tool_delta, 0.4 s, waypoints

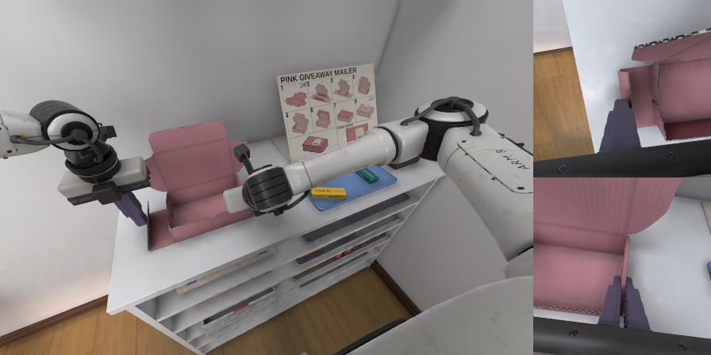R -60 418 377, -25 76 60, 92 0 39, 6. L -306 397 289, -4 100 8, 92 0 40, 0. Base. Head -22 42. Camera 450, 0 67 74, 100 0 0

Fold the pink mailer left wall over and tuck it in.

R495499505500499500497 L499450515500502500501 B500500500
